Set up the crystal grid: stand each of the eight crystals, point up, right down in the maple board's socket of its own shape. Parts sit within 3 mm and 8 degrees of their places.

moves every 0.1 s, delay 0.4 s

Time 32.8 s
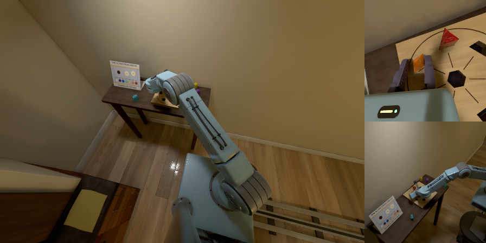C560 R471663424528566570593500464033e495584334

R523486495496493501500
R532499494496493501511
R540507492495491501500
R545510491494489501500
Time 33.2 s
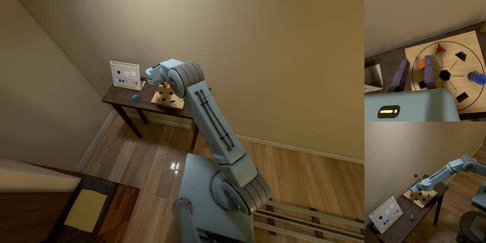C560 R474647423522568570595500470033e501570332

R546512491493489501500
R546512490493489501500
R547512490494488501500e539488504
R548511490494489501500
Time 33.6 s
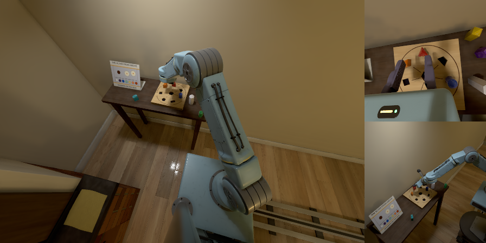C560 R488647420512573567599499483044e513559331

R548512490494490500500
R545511490494490499500
R542510491495492500500
R537509492496494500500e534500502
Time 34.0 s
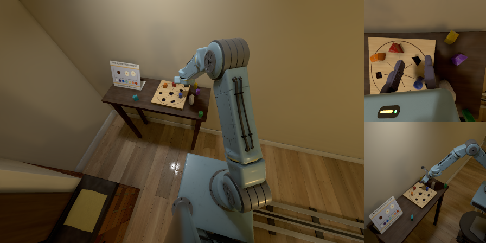C560 R509652416500579561600500501044e528553332

R527508494498496500500e532502502
R516505496499498500500e522502502
Re509501501
hold
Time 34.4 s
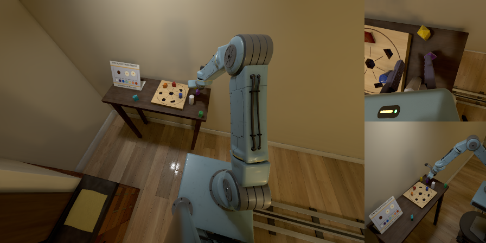C560 R528656412492584554599500514044e543551333

hold
R501500500
hold
hold
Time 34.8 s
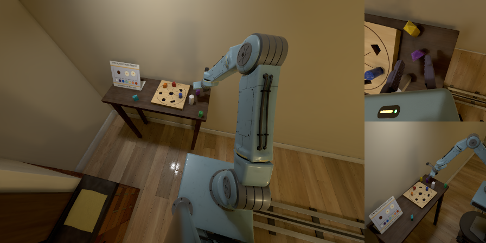C560 R533658410491585553599500517044e552551334

R499508501
R498517503
R498523505
R497523505
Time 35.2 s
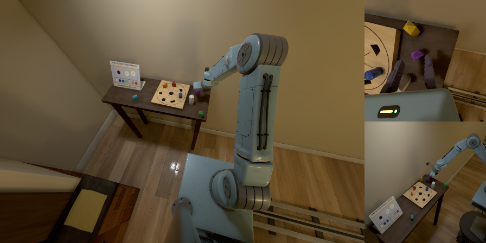C560 R533658410491585553599500517044e552551334

R497519504
R498513503
hold
R500502500
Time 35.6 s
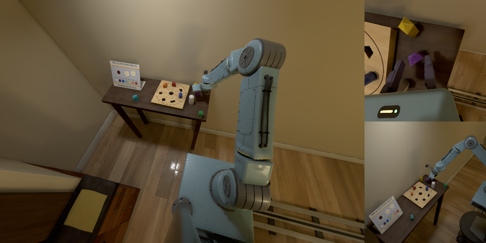C560 R532665412491585552599500517044e557557338

hold
R500500500500500499477
hold
R499500500500500500500
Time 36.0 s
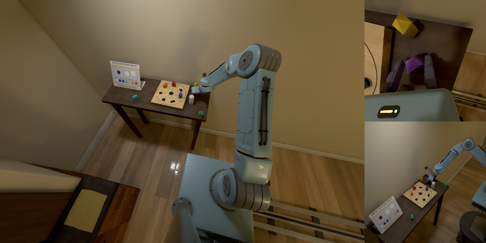C560 R532670413491585553599500517044e559562341

R500500500
hold
hold
hold
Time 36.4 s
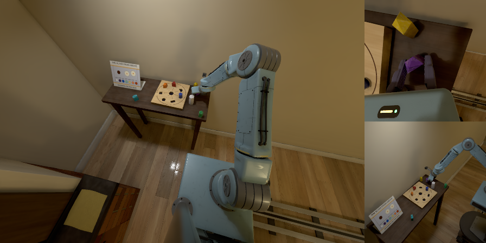C560 R532670413492585553599499517031e558562341

hold
R499492500500502500500
R497484500500505500500
R493482500500510500500
R491485500500515500500
R489489500500518500500e473493495
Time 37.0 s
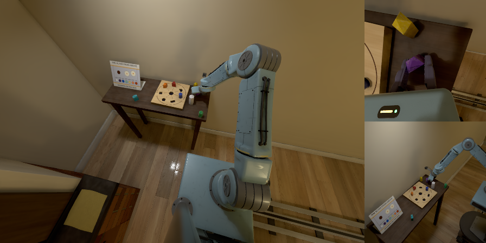C560 R532670413491585553599500517030e559562341

R488491500500518500500
R487493500500518500500
R488495500500518500500
R488496500500518500500
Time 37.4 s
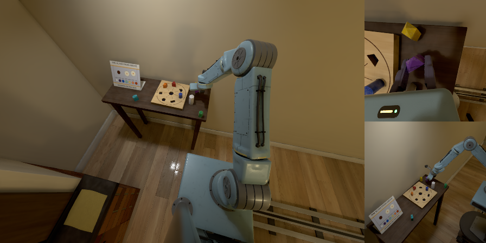C560 R529663413499585553600500502030e550557338

R489497500500518500500
R489497499500518500500
R488498499500518499500
R489498500500518499500
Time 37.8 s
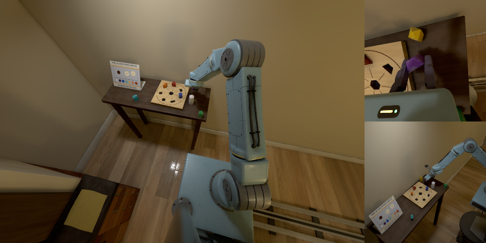C560 R524660413513585551597500475030e541556337

R489498500500518500500
R488498499500518500500
R488499498500518500500
R488499499500518500500
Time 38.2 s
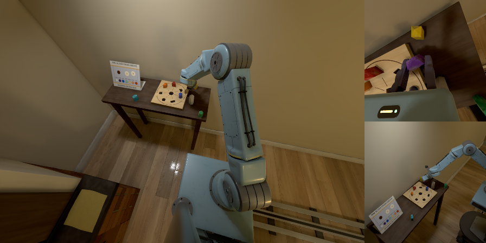C560 R519659413527585546586500449030e533559338

R488498499500518500500
R488499499500518499500
R488499498500518499500
R487499498500518500500
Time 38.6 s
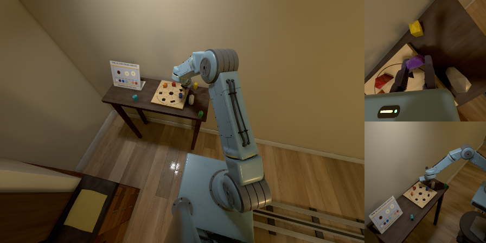C560 R514658412539585536569499428030e526563339

R487499499500518500500
R485499499500518500500
R484500499500517500500
R483502498500517500500
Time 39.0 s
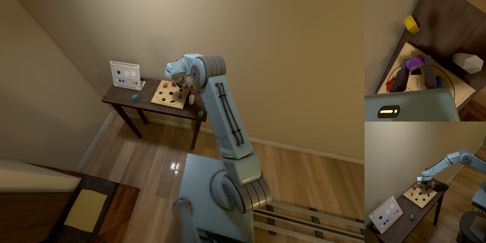C560 R509658412548584524547499412030e519570340

R484504498500516500500
R488507499500512500500
R493509499500508500500
R497507500
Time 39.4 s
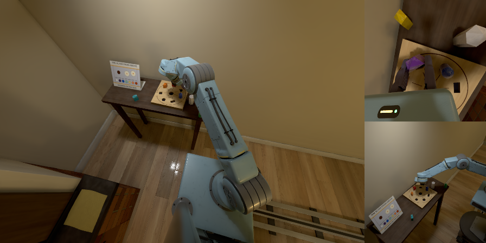C560 R503657411553584511521499402030e512579341

hold
hold
R501503500500501500500
R501507500
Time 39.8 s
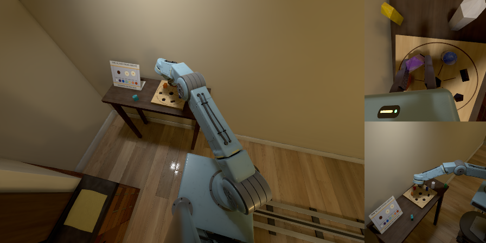C560 R497660411554584501502499400030e507589343

R501508501499501500500
R500506501
R500506500
R500508499
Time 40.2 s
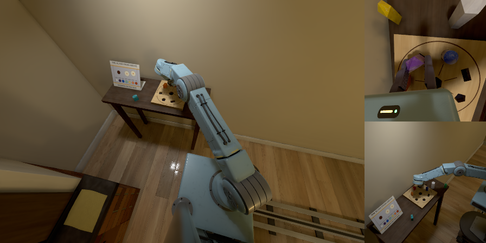C560 R497661411554584500501499400030e507591343

R501508500
R501506500
hold
hold
